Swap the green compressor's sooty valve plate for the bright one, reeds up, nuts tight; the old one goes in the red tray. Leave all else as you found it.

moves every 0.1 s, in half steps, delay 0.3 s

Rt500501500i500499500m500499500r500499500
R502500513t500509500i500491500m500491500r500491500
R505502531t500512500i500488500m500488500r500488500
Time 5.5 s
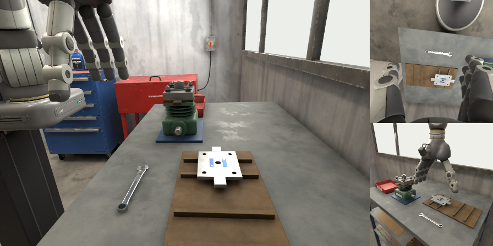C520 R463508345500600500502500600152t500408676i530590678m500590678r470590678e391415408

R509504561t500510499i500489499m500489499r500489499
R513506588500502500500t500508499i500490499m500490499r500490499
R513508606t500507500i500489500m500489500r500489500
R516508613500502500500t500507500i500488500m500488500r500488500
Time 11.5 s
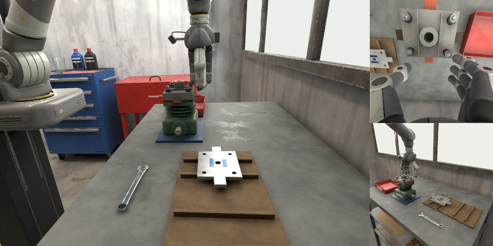C520 R518527439499600500509500600096t500439676i530558678m500558679r470558678e425427417

R436500505
R431498502i500493501
R435498502
R435502502i500499500m500492500
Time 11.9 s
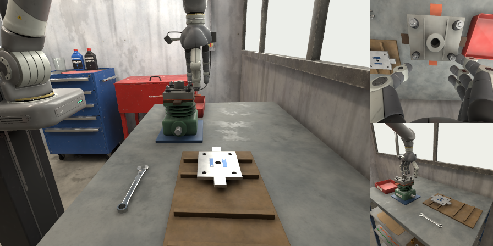C520 R511527436500600500509500600095t500440676i530563677m500558679r470558678e421425416

R437500503
R430502504r500494500
R431498500m500500499r500492501
R436498505m500501500r500497500
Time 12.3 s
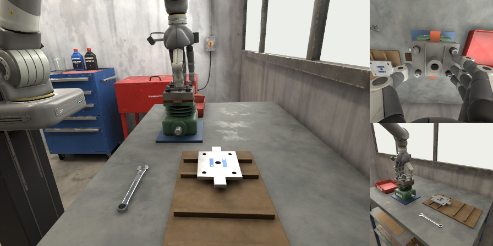C520 R498527437501600500509500600095t500440676i530561678m500558678r470565677e409419419

R432502504m500492500r500499500
R440498503m500493501r500501500
R457502500m500498500
R484500497r500491501
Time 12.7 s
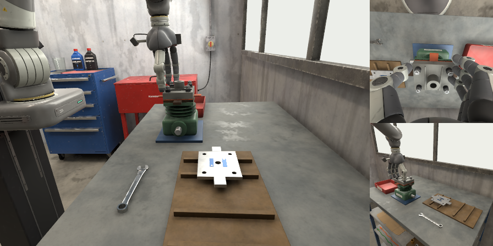C520 R484527438502600500509500600098t500440676i530558678m500561678r470560678e397414423

Rr500497500
hold
R499498504
R497498516r500501500
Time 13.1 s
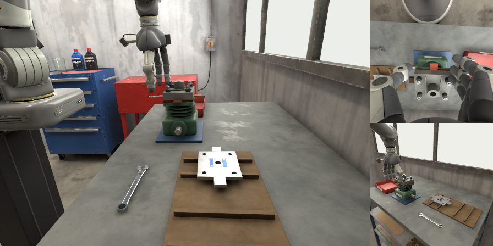C520 R477527438501600500509500600094t500440676i530558678m500558678r470558678e390412427

R503500529
R537500519
R575500501
R593502490
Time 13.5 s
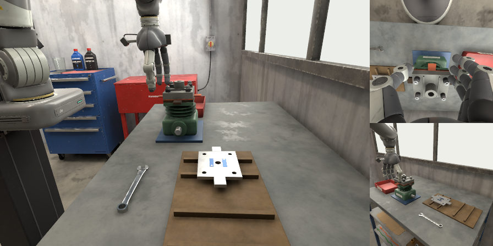C520 R477527441500600500509500600095t500440676i530558678m500558678r470558678e390412427

R593502490
R602500500
R596502495
R591500490t500501500
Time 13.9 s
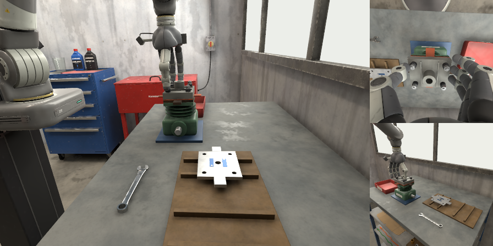C520 R492526440500600500510500600099t500436675i530558678m500558678r470558678e403416422

R597498493e570544482
R558504484
R512498470
R471494479
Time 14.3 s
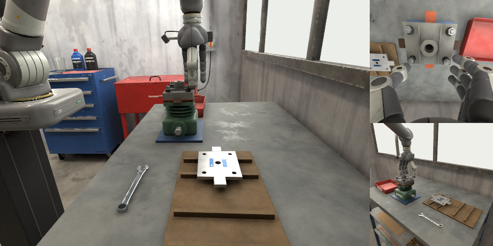C520 R511526439500600500510500600098t500437675i530558678m500558678r470558678e421425418

R448498497
R436502507
R433500502i500493501
R437498503
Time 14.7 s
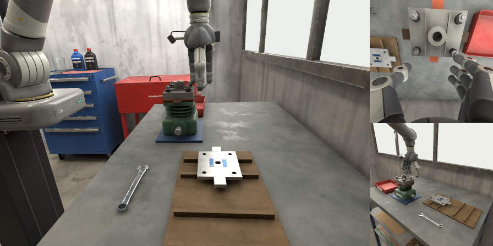C520 R515527436500600500509500600095t500439676i530563678m500558678r470558678e424427415

R435500502i500499500m500493501
R437498503m500494501
R430502504m500498500r500494500
R431500500r500493500
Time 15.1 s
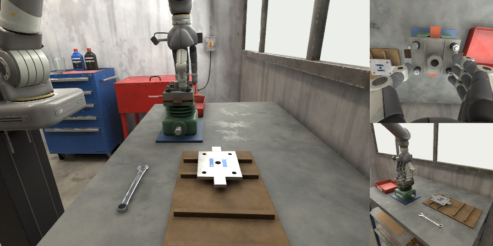C520 R501527437501600500509500600097t500440676i530558678m500560678r470560678e412420417

R438498503m500501500r500498500
R434500504m500492500
R440498505m500493500
R456502517m500498500
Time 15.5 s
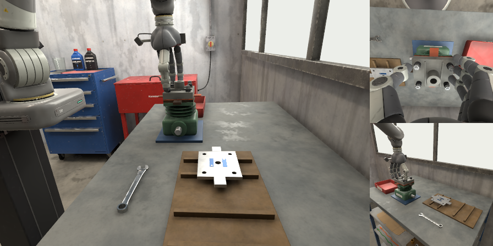C520 R487527438501600500510500600102t500440676i530559678m500565677r470558678e400415421

R487500526r500492501
R537500519r500497500
R577500502m500501500r500499500
R593502490r500501500
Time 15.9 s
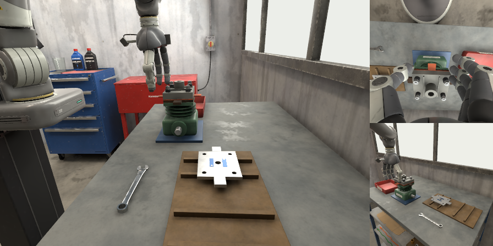C520 R477527441501600500509500600094t500440676i530558678m500557678r470559678e390412427

R595502491
R602500500
R594502495
R589498490
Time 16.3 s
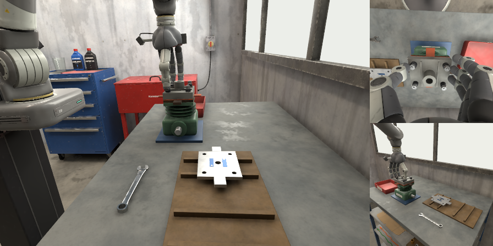C520 R493526440500600500510500600099t500436675i530558678m500558678r470557678e403416421

R597498493501496496500t500506501
R558504484
R511498472
R471494479
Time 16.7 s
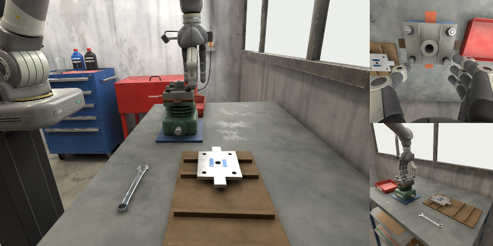C520 R513527439499600500510500600097t500438675i530558678m500558678r470558678e421425417

R450498497e456472494
R436502505
R433500500i500493501
R437498503t500499500
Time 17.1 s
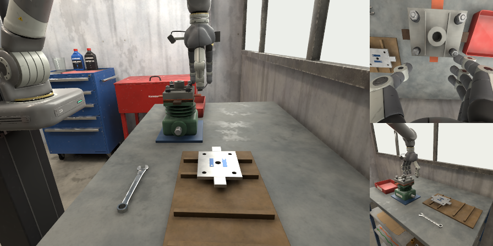C520 R515527436500600500509500600095t500440676i530563678m500558678r470558678e424427415

R432500504i500499500m500492501
R434498504m500494501
R430502506m500498500r500494500
R431500500r500493500
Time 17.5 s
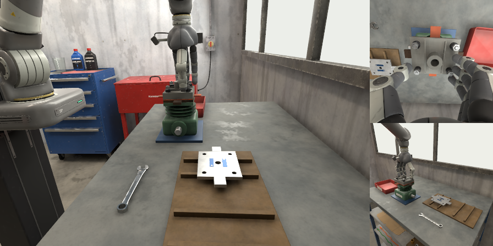C520 R501527436501600500509500600097t500440676i530557678m500561678r470560678e413421416

R437498503r500498500
R433500502
R440498503m500494500
R459502503m500498500
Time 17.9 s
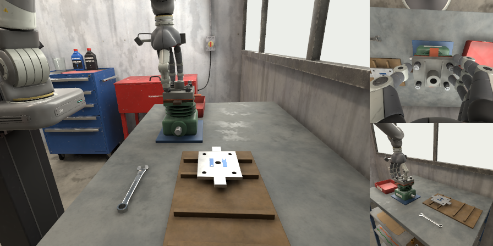C520 R487527438501600500510500600102t500440676i530559678m500565677r470558678e401415421

R486500499m500500501r500492501
hold
Rr500499500
hold
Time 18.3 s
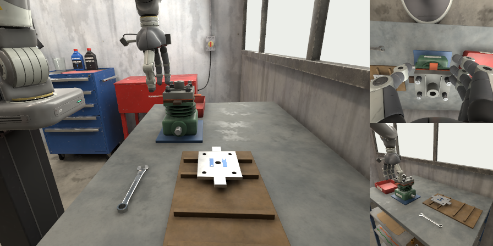C520 R477527438501600500509500600095t500440676i530558678m500557678r470559678e390412426

Rr500501500
R501500508
R498500524
R518500526
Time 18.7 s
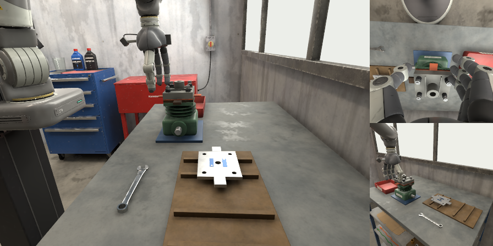C520 R477527438500600500509500600096t500439676i530558678m500558679r470557678e390412426

R557500508
R587500493
R593502490
R601498494t500504500
